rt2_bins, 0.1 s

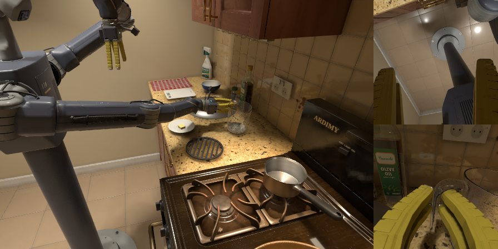R 923 107 111, 99 -9 -8, -10 -100 -2, 7. L 354 91 385, 0 0 -100, -19 -98 0, 110. Camera 391 -871 623, 23 83 -50, 96 -27 -2

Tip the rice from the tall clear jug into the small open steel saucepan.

0 128 128 131 128 128 128 253 128 128 128 128 128 128 0
